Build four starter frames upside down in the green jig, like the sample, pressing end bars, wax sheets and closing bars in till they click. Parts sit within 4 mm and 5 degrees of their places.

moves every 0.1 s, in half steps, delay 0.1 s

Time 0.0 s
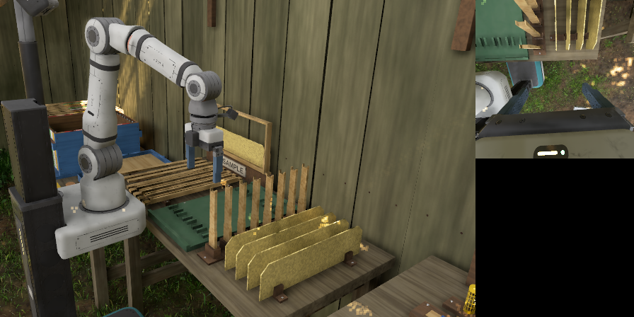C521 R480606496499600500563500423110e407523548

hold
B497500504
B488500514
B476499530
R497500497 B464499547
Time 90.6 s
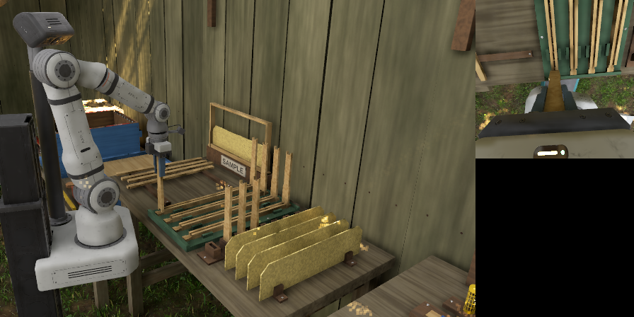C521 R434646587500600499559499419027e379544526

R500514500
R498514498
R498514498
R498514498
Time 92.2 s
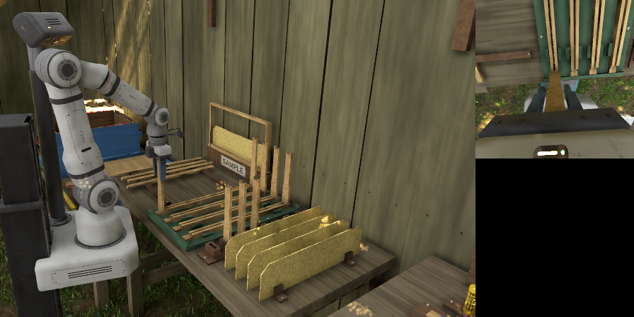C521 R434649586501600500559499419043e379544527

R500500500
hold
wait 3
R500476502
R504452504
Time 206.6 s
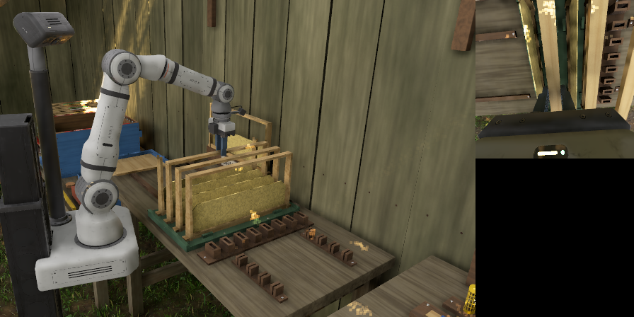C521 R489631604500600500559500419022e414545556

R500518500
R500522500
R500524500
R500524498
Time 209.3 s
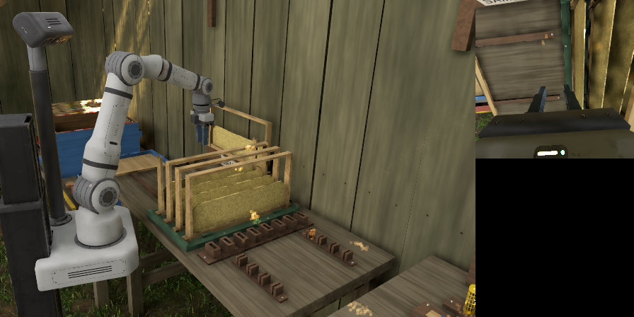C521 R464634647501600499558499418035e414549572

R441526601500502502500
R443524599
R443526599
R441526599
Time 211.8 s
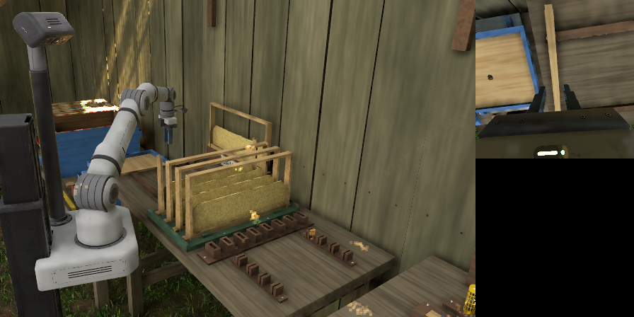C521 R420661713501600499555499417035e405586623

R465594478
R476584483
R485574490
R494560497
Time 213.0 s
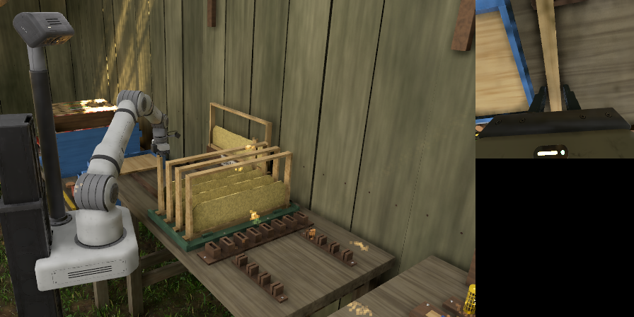C521 R414687709501600500555500416023e403589625

hold
hold
R500500500
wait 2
R500478500
R500454500
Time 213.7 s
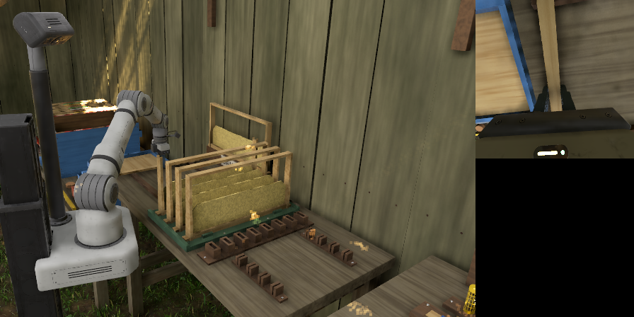C521 R413686709501600500555499416022e402589625

R504422496
R509406487
R524402467
R538412447
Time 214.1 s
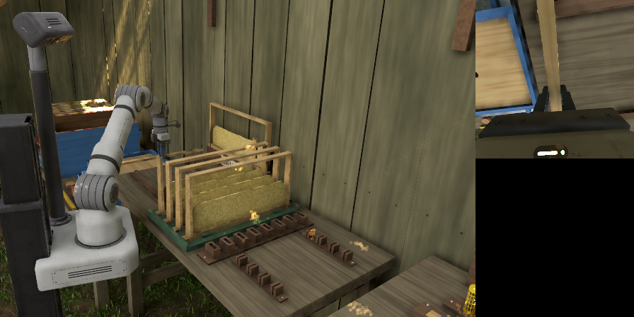C521 R415669706501600500555499416022e403580619

R550426430500498500500
R556436423
R557442419
R557444419498498500500
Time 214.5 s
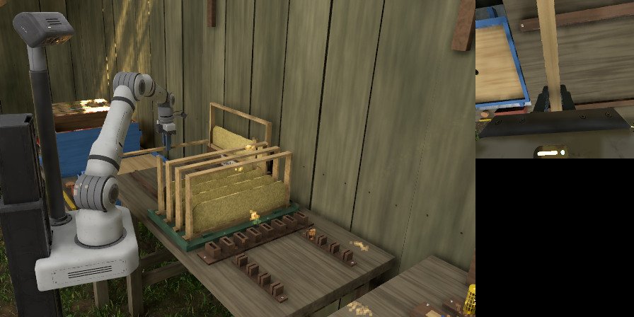C521 R426655692501600501556500417022e406567605

R557444419
R558444421
R560442421
R560444421500498500500
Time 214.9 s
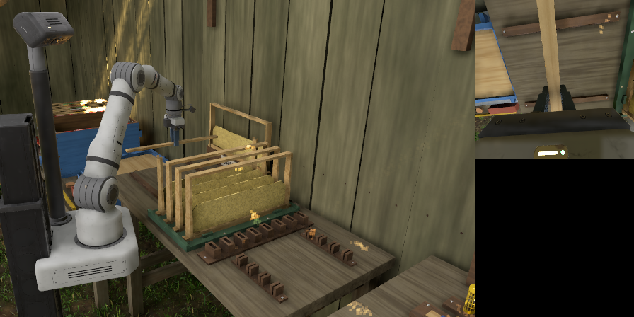C521 R438644675500600500556500417022e409557592

R557444419
R557444419
R557442419498498498500
R559442419
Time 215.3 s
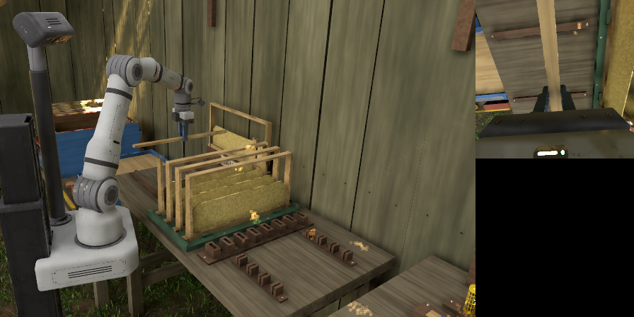C521 R449633659500600500557500418022e410551578

R558442421
R558444421
R559448419500498500500
R563454416
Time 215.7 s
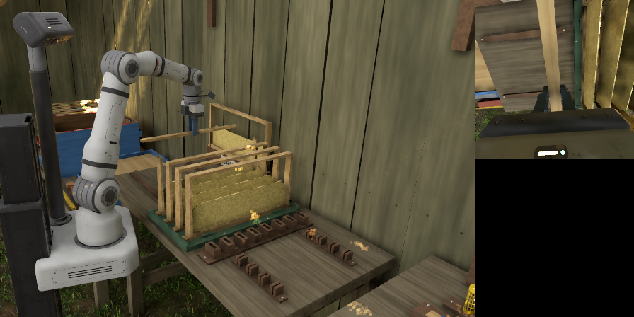C521 R461622643500600500558500419022e410547567

R567466412
R567480414
R563498418500500498500
R556512427500500496500
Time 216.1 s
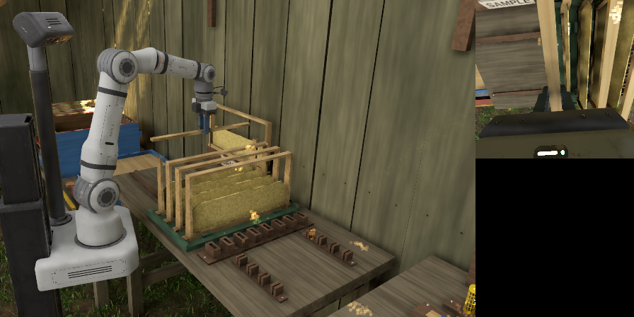C521 R474618626500600500559500419022e410545560

R539526451501500494500
R521530475503500494500
R507522493
R502510498502500498500
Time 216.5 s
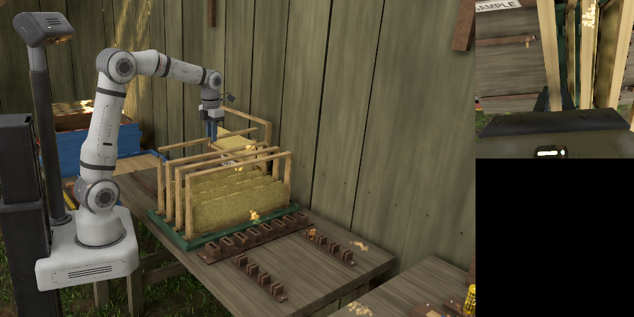C521 R479623619504600502559500419022e410545557

hold
hold
hold
R500500500
R500508500
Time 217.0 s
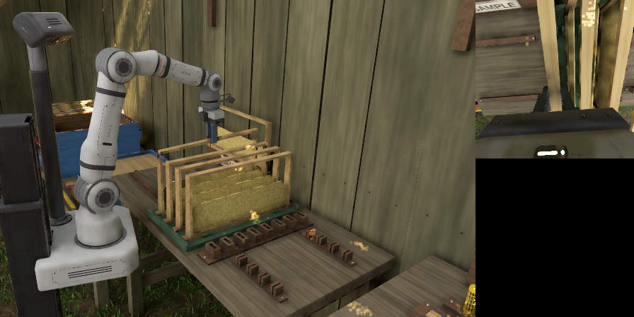C521 R479623619504600502559500419022e410545557

R498516500
R498520500
R498516500
R496512496
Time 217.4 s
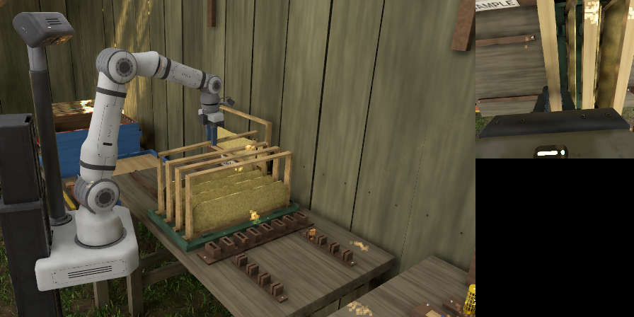C521 R479626619504600502559500419022e410545557

R493508495
R493508495498500502500
R498510498496500504500
R500514500496500504500
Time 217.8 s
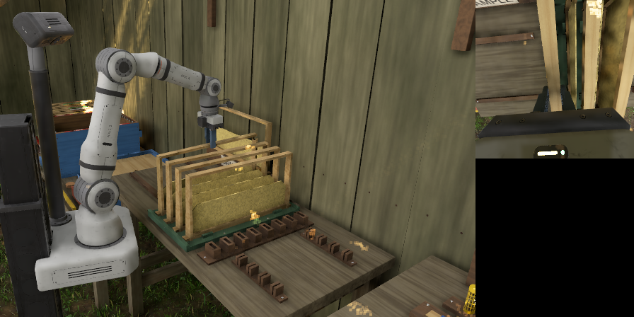C521 R478629618502600501559500419022e411545558

R500512500496500504500
R500510500
R502514502
R500516500
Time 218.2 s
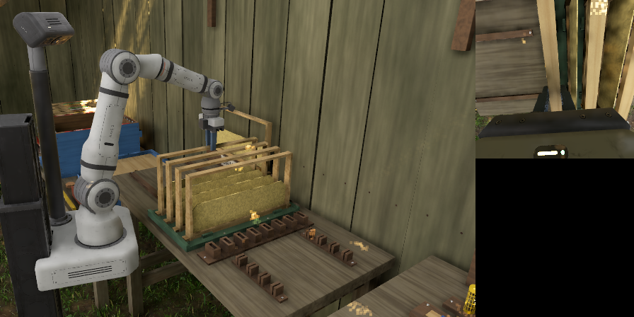C521 R478630619500600500559499419022e412546559

R500520500
R500522500
R500524500
hold
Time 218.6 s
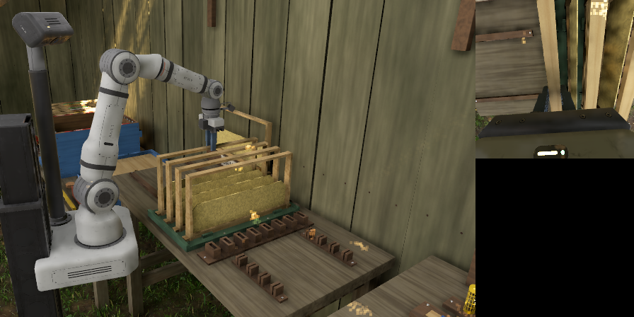C521 R479630619501600500559499419022e412546559

hold
R500516500500500500513
R500508500
R500506500
hold
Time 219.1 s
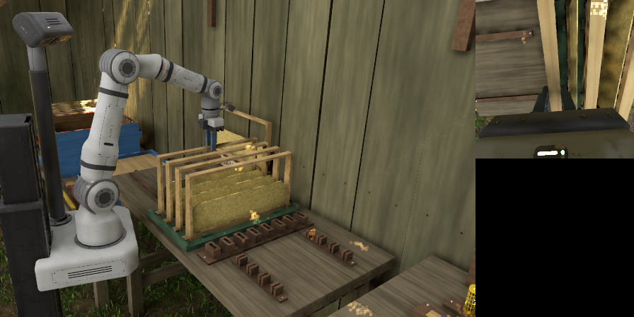C521 R479631619501600500559499419032e412546559

hold
hold
hold
hold
R498478498
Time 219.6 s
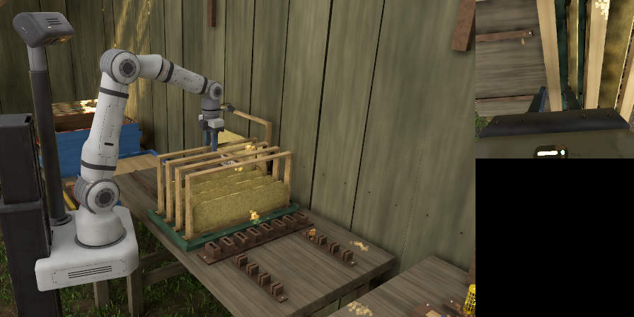C521 R479631619501600500559499419035e412546559

R496454496500500500540
R485424490500500500540
R474410481500500500540
R463404474500500500540
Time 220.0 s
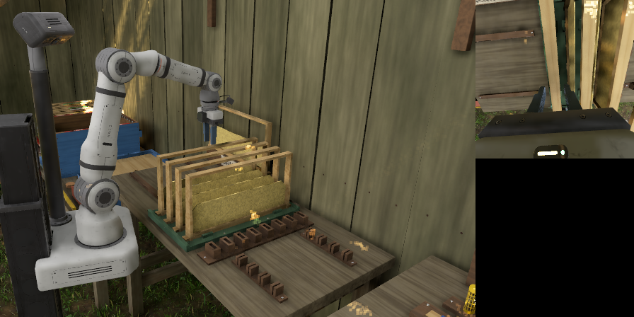C521 R476618617501600500559499419046e408544555

R458410470498500502535
R465430474
R474452481
R487476489
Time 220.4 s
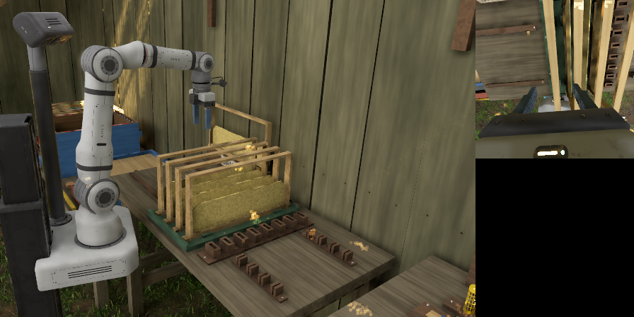C521 R469604612500600499559499419081e401543549

R496490498
hold
hold
hold
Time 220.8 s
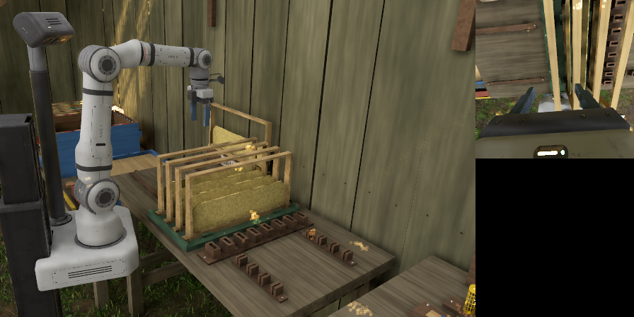C521 R468603611500600499559499419081e400543549

hold
hold
hold
hold
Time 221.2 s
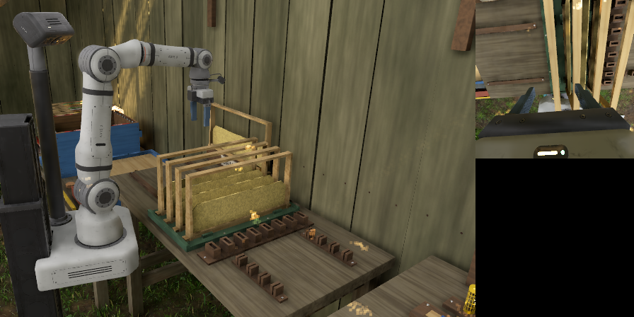C521 R468603611500600499559499419081e400543549

hold
hold
hold
hold
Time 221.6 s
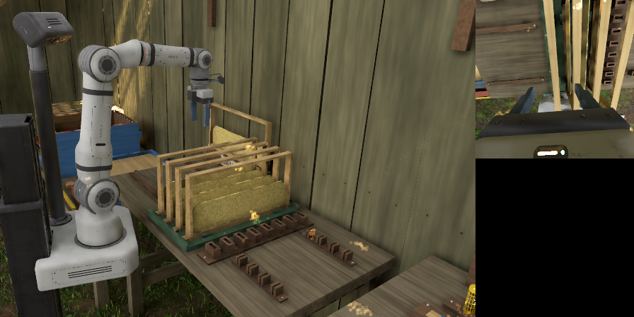C521 R468603611500600499559499419081e400543549

done
